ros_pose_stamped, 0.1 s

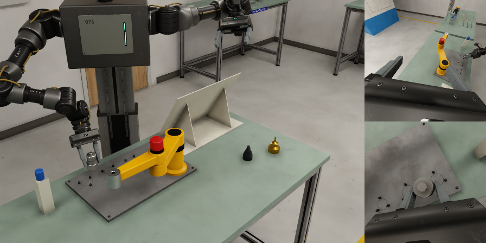R 459 -77 963, 49 22 -84, 41 -91 0, 45. L 325 487 1381, 79 -36 -50, -52 -83 -22, 110. Base. Camera 1728 135 1824, -87 10 -48, 12 99 0
right_pose: {position: {x: 0.4586, y: -0.0773, z: 0.9629}, orientation: {x: -0.938, y: -0.204, z: -0.273, w: 0.060}}
right_gripper: {position: 0.0452}
left_pose: {position: {x: 0.3252, y: 0.4875, z: 1.3812}, orientation: {x: 0.814, y: -0.292, z: 0.500, w: 0.043}}
left_gripper: {position: 0.1100}
base: {forward: 0.0000, left: 0.0000, turn_left: 0.000}

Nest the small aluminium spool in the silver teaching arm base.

right_pose: {position: {x: 0.4782, y: -0.0915, z: 0.9468}, orientation: {x: -0.938, y: -0.204, z: -0.274, w: 0.061}}
right_gripper: {position: 0.0346}
left_pose: {position: {x: 0.3252, y: 0.4869, z: 1.3814}, orientation: {x: 0.814, y: -0.292, z: 0.500, w: 0.043}}
